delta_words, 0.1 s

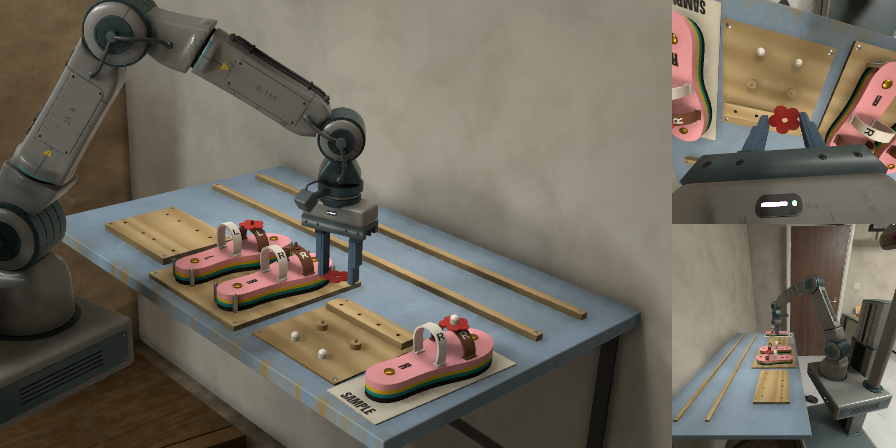R 20 617 1360, 0 100 0, -86 0 52, 43. Base. Camera 719, 1 37 93, 100 -3 0

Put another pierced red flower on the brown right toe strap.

R left 24 up 8 away 51 tipaway 0 close 4 B500500500
